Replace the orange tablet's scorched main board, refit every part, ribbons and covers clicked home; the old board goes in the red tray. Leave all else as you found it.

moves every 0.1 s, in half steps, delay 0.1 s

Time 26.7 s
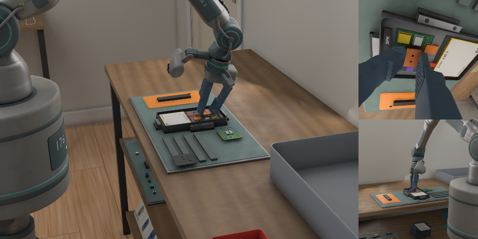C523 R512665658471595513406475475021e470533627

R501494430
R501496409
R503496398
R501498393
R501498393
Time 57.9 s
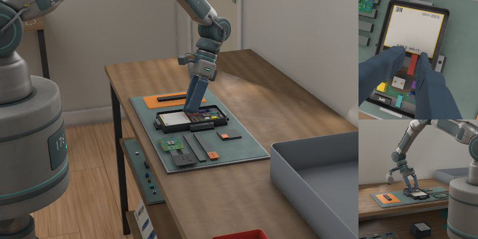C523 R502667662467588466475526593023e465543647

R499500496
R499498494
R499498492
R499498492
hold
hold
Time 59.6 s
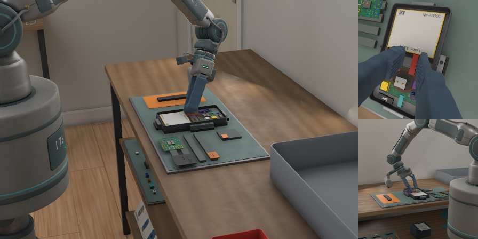C523 R502666662470583454477541588023e464548652

R499504494520500504500
R499502494520500504500
R499500494516500504500
R499500496510500501500
R499498496504500500500
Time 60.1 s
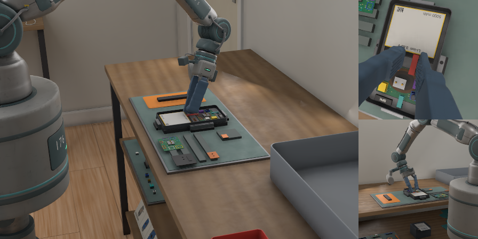C523 R502667662467588466475527593023e465544647

hold
hold
R499498496
R499498494
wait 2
R499502494
R499506494
R499510494496500500500
R499514494492500499500
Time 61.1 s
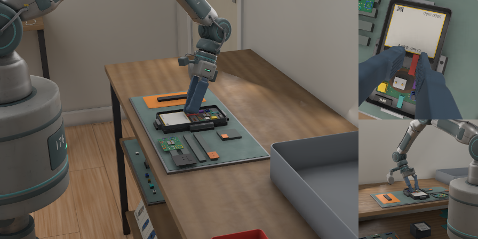C523 R502667661467589467475526593023e465543647

R499514494488500497500
R499514494484500496500
R499514494482500496500
R499514494484500496500
R499514496490500497500
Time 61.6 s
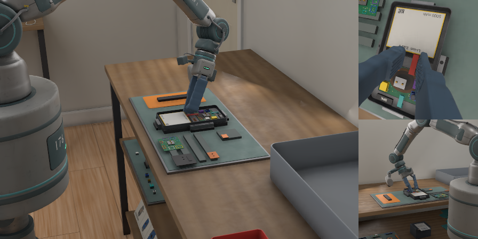C523 R502667662469586459476535591023e465547650

R499512496
R499508496508500501500
R499506496518500504500
R499502494522500505500
R499500494518500504500
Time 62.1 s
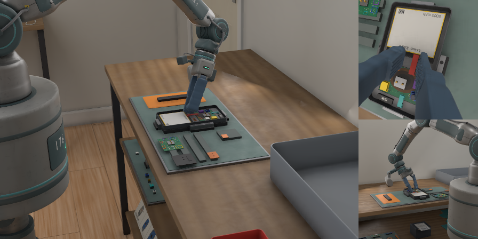C523 R502667662469586459476534591023e465546650

R499500496510500501500
hold
hold
R498498500
R496496501500500500500
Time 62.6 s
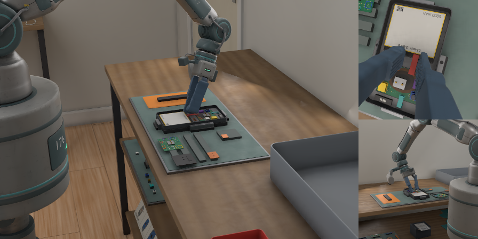C523 R502667662467588467476526593023e465543647

R496494503504500502500
R498494502510500499500
R502496498521496480500
R506500499531494462500
R508500499536492454500
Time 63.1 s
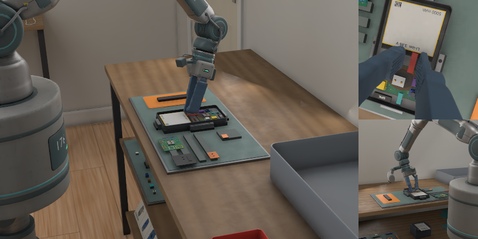C523 R502667662472592474475520595023e464538645

R510500499534492456500
R508498501522496472500
hold
R500498500500500498500
hold
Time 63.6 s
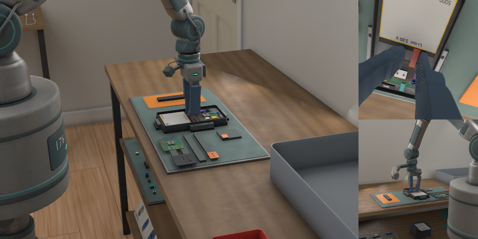C523 R504667662501600495474505597023e458523639

R498496500
hold
R496496498491502507500
R494494497482502514500
R492494499473504523500
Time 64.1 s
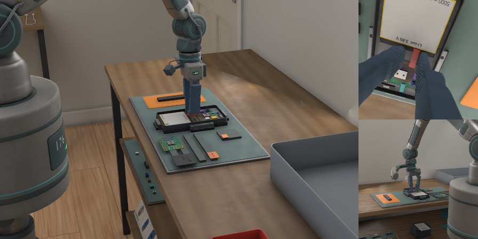C523 R504667662498599490475509596023e458524640

R490494497466506528500
R490494497466508528500
R490494497469508524500
R492494497475506519500
R492494497484504514500
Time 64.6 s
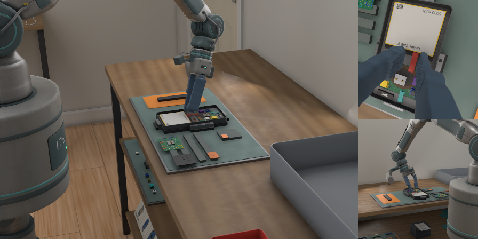C523 R502666662474589464476531592023e462539648

R494496497493502507500
R496498498498502502500
hold
hold
R500500498
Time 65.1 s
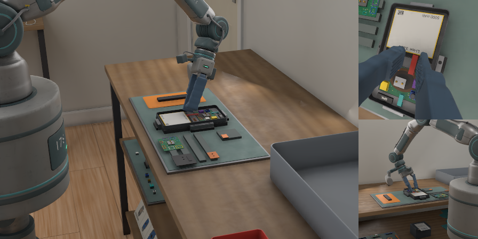C523 R501666662469586459476534591023e464544650

R500504498
R498504498
R498502498
hold
R499498494
R499498492
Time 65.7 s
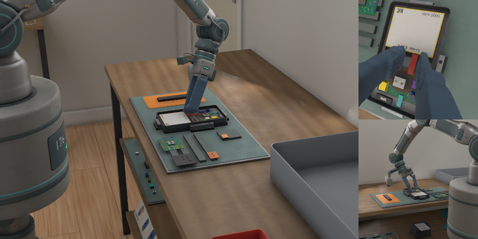C523 R502667662469586460476534591023e464545650

R499498492
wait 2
R499500494
R499504492
R499506490
R499510490
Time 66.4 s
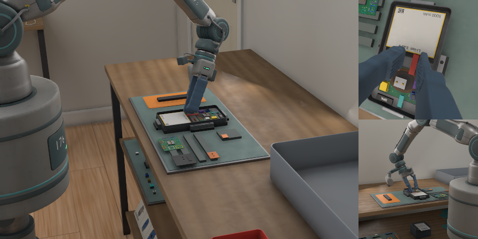C523 R502667662469586460476534591023e465545649

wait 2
R499510492
R499510494
R499510496496500500500
R499510496492500499500
R499510496488500497500
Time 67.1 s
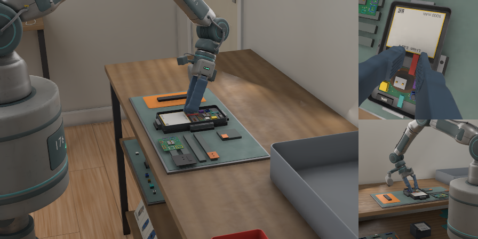C523 R502667662469586459476534591023e465546650

R499508496488500497500
R499506496492500497500
R499504496
R499502496
R499498496502500500500
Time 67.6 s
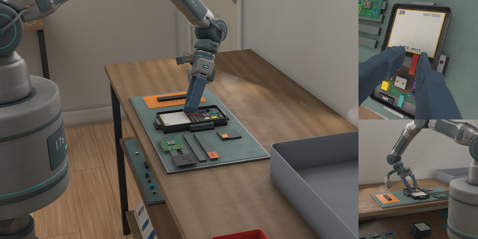C523 R502666662470583453477542588023e464548652

hold
hold
R498498498502500500500
R498496500504500500500
R500496500506500501500
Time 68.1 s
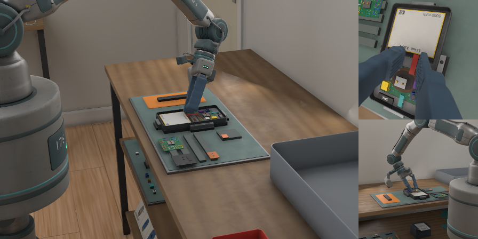C523 R502666662470584454477540589023e464547652

R502498500508500501500
R502498496508500501500
R501498494506500503500
hold
hold
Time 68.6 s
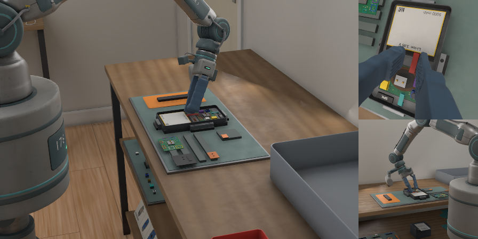C523 R502667662469586459476534591023e465546650

R499500494504500500500
R499504492506500501500
R501508490504500500500
R501512488
R502512486
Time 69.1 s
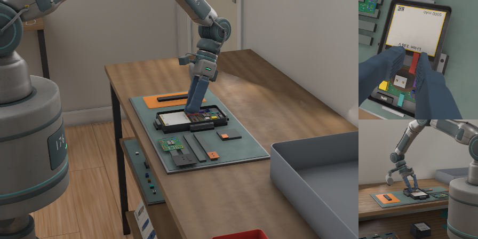C523 R503667662468587463476531592023e465545648

hold
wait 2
R499512490
R499512492
R499512492492500497500
R499512492488500497500
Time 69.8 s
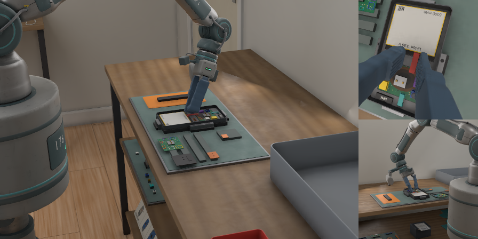C523 R503667662468587463476530592023e466545648

R499512492484500496500
R501512492484500496500
R499510494488500497500
R499506496
R499502496500500500500
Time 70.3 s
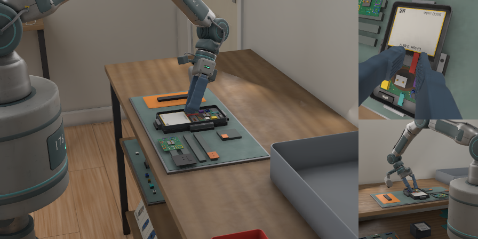C523 R503666662470584454477540589023e465548652

R499500496504500500500
R499498496
hold
hold
hold
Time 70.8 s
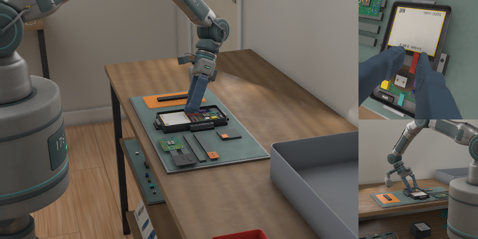C523 R503666662469584455476539589023e464547651

R499496496502500498500
hold
R499494496502500500500
hold
hold
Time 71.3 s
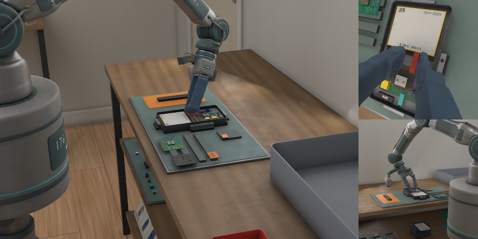C523 R503666662470585457476537590023e464546651

hold
R498492498
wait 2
R499494496
hold
R499494496500500500500
R498498498508500503500
R498500500516500504500
R498502498520500504500
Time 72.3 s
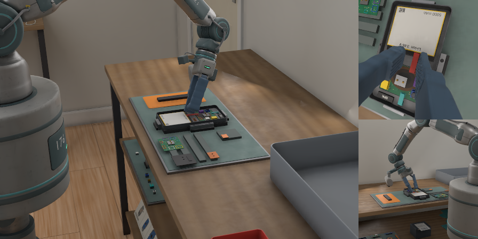C523 R503666662469585458476536590023e465546650

R498500498518500504500
R499500496510500503500
R499498496
R499498494
R499498494496500498500
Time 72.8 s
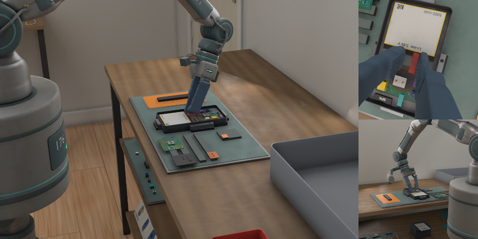C523 R503667662466589469475523594023e466543646

R499498494490500497500
R499496496484500496500
R499496496480500496500
R499496496481500494500
R499496496
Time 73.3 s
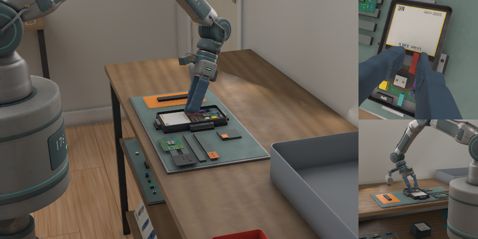C523 R503667662468586461476532591023e465545649

hold
hold
R499496494494500499500
R499496494490500499500
R499496494488500497500
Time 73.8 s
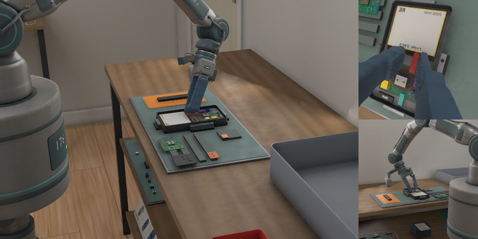C523 R503667662470585456476538589023e464547651

R499496496488500497500
R498496500490500497500
R498498500490500497500
hold
hold
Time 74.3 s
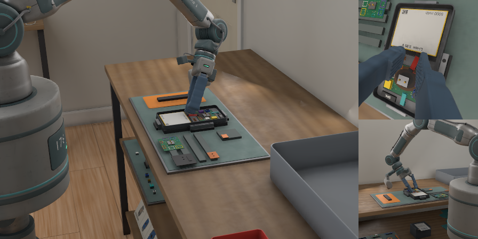C523 R503666661472581448477547585023e464550654

hold
R496496501502500500500
R496496503506500501500
R498494502512500501500
R500492500518502502500
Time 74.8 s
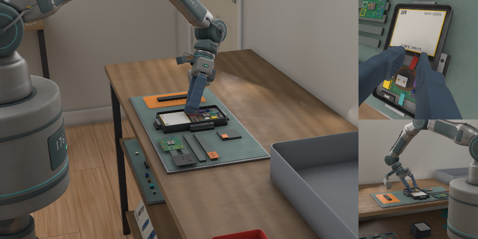C523 R502666662472581449477546586023e463550654

R500492498527502493500
R502496498534504484500
R504496497541508475500
R506498497542512469500
R507498495536512470500
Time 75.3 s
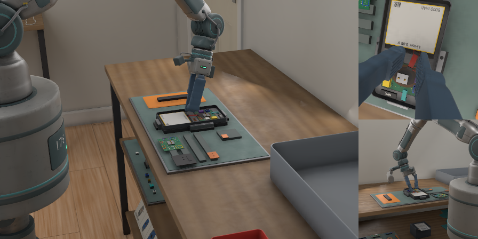C523 R503666662479594474483523596023e462534645

R504498497530512473500
R504500499521510480500
R502498498514506486500
hold
R498496498502502498500
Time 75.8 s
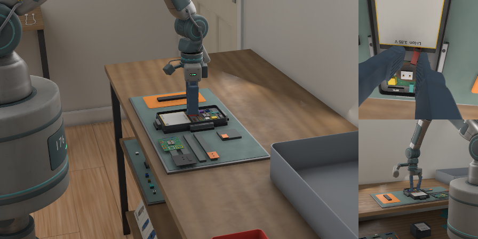C523 R505666662499600499496501600023e459522637

hold
hold
R499500492502500500500
R498504488502502500500
R497506490
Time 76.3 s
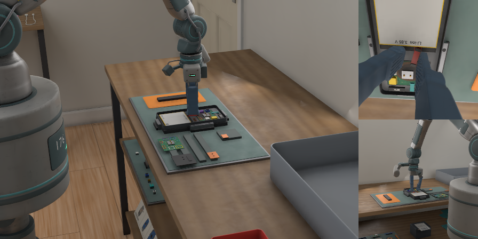C523 R505666661500600500496500600023e459522636

R499504496
R502500498
R504500499
R504500500500492500500
R504500500500482500500
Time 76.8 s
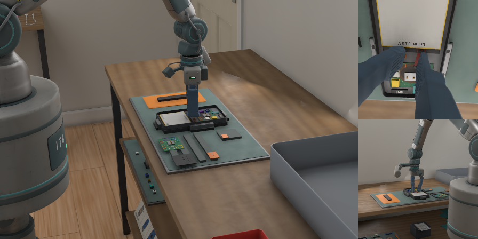C523 R505667660500600501497499600023e459523636

R502500502500478498500
R502500502500478498500
R504500502500476500500
R506500503500476500500
R506500503500482500500
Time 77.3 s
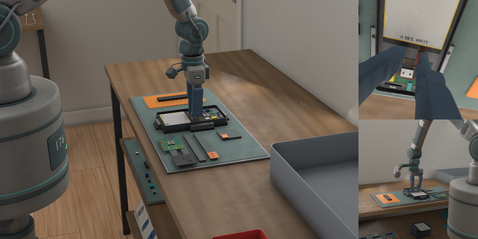C523 R506667661500600500481500598023e460523636

R506500503500488500500
R508500501
R508500501
R508500501
R510500501502502500500
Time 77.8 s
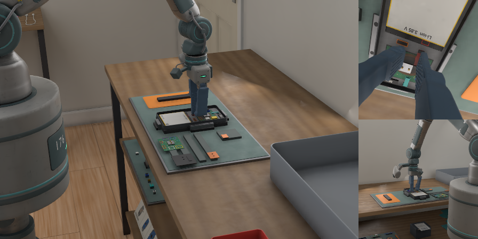C523 R508667662500600500469500595023e460524636

R510500501502504500500
R508500501500506498500
R506500501500506498500
R508500501500504498500
R506502501500504500500
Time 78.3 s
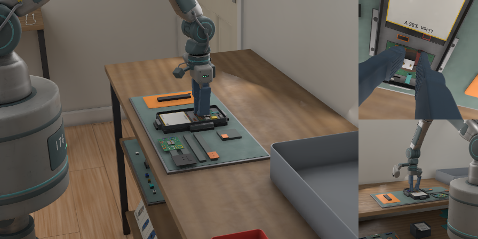C523 R511667662500600501472499596023e461525636

R504500500
hold
R498498498
R498496498
R498494500
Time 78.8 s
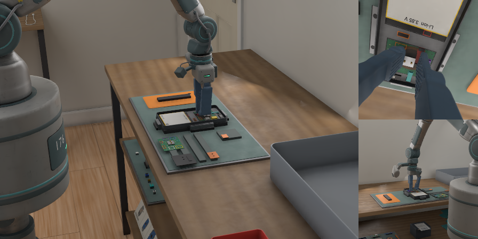C523 R512667662499600501474499597023e462526636

R496490503
R495488507
hold
hold
hold
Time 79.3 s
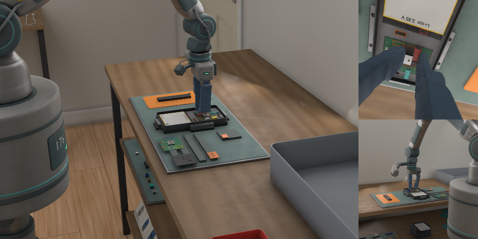C523 R511666664500600501474499597023e461525636

R498484498
R498472500500504502514
R498472500498518514500
R500482500497534526500
R504492500498546536500
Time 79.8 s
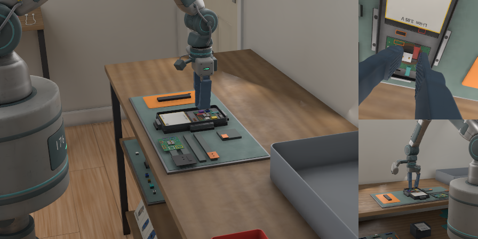C523 R511662664495600500480499598035e460524636

R502496502503552543500
R502498502507554543500
R500498500511554544500
R500496502517554542500
R502496502521554539500
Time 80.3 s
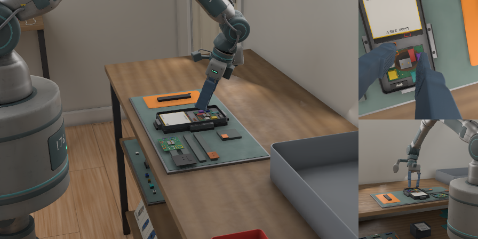C523 R512661665461591514529498596037e472538630

R502498502524552537500
R502498500528552534500
R500498500533554530500
R500498502535554529500
R500498502537552525500
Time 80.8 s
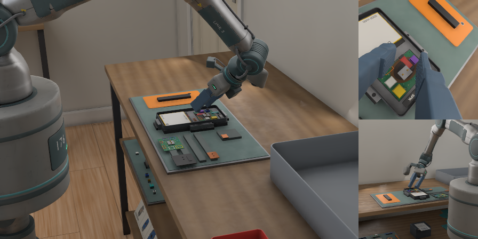C523 R513661665450570551569496572037e480549616

R502498502536548519500
R502498500531540514500
R500500500525532509500
R500506500516520504500
R498508500508510501500
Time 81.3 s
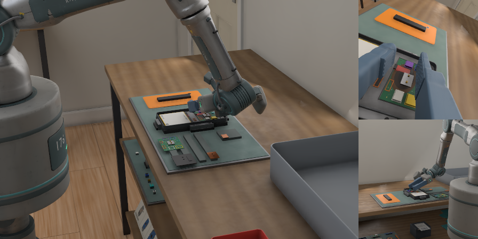C523 R514661666470540587594494535037e484555605

R498504500
hold
hold
hold
R498502500504500502500
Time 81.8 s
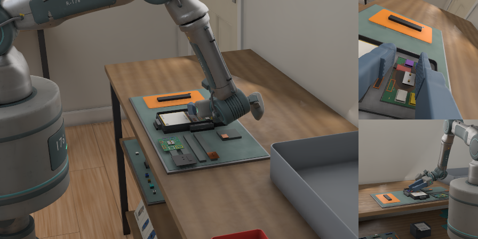C523 R514663666476534591596494527037e484557604

R498508500506500503500
R498508498
R498502498502500500500
R498500500
hold
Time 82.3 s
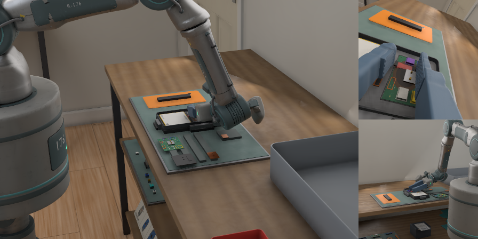C523 R514665666476531592596495527037e485560604

hold
R496500500
R494498499500500498496
hold
R496500500
R498500500500500500497
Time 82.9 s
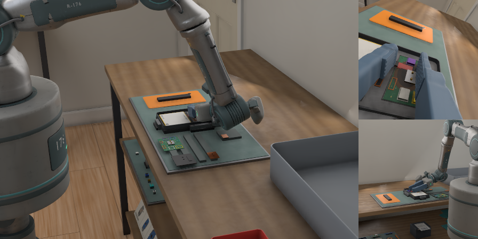C523 R514665666476531592596495527034e485560604

hold
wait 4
R498498500
R498494500
R498492500
R498488500
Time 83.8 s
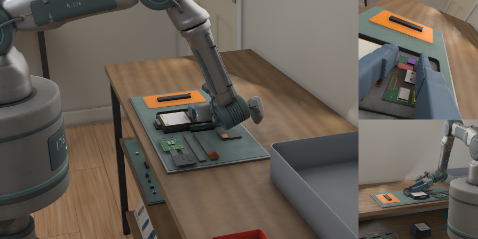C523 R514664666476531592596495527034e485560604

R498486500
R496484501498496500500
R495484507492490497500
R492488517483482494500
R489494527475474489500
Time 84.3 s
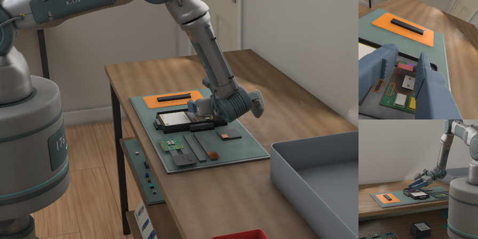C523 R513661667472535589595495532034e484557605

R484496534470468484500
R481498538466462480500
R483496540467460476500
R483496540467460474500
R483496538469460472500
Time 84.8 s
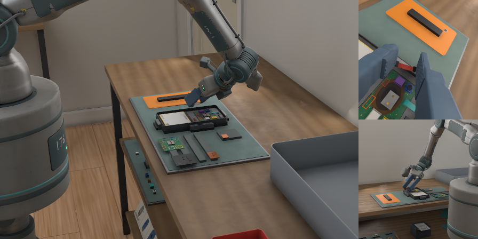C523 R509661677455565562577493563034e479548620

R481498538472460468500
R481498538474462467500
R483496540476462465500
R483496540481460461500
R481496540485460462500
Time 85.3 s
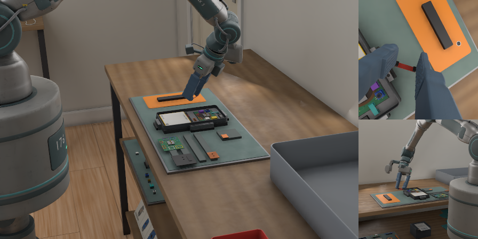C523 R506661687461587529550494586034e469539638

R481496538487462460500
R483496538489462458500
R481496538493462459500
R481498538497462459500
R483498538501462458500
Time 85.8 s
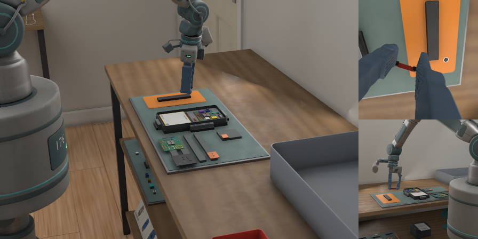C523 R501661699490599509512492599034e454530651

R483496538503462458500
R483498536505464460500
R486502534507466463500
R489518525507474473500
R492530515506484485500
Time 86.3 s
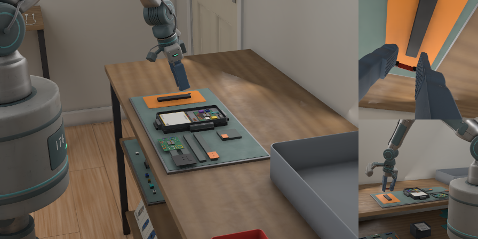C523 R497662710526595516471492595034e443524658

R495530505
R496520500500498498500
R498506498
hold
hold
